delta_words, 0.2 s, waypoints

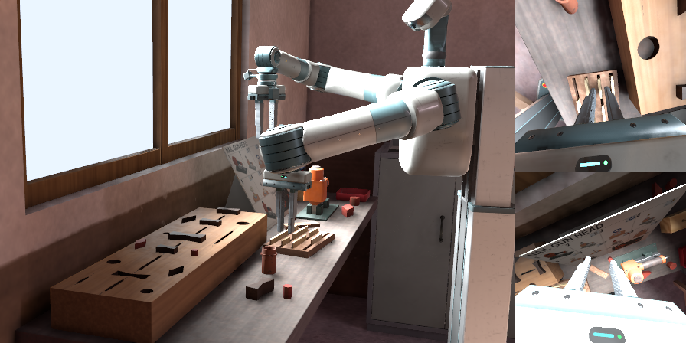R 35 239 2139, 0 100 0, 74 0 67, 47. L 92 462 1764, 0 100 0, -90 0 43, 21. Base. Camera 528, 0 17 99, 100 -2 0

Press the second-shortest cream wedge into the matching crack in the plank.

R right 0 L right 1 down 10 near 1 cw 1 B500500500
